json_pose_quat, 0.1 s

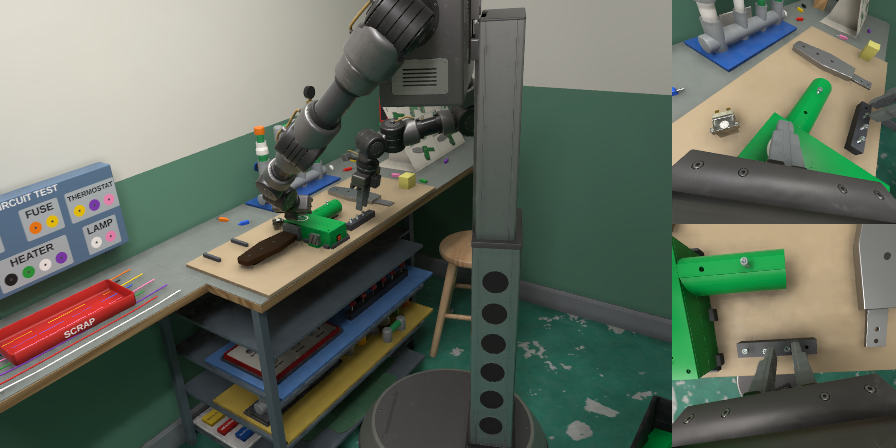R 300 -272 70, 21 -7 -97, -24 -97 2, 22. L 468 -184 79, 2 -80 -60, -100 -2 0, 0. Base. Camera -134 1411 797, 27 -87 -41, -96 -26 -8
{"right": {"position": [0.300, -0.272, 0.070], "rotation": [0.024, 0.986, -0.120, 0.110], "gripper": 0.022}, "left": {"position": [0.468, -0.184, 0.079], "rotation": [0.313, 0.637, -0.626, 0.322], "gripper": 0.000}, "base": [0.000, 0.000, 0.000]}

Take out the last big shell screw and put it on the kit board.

{"right": {"position": [0.335, -0.275, 0.094], "rotation": [0.025, 0.986, -0.121, 0.109]}, "left": {"position": [0.467, -0.181, 0.070], "rotation": [0.307, 0.642, -0.629, 0.313]}}
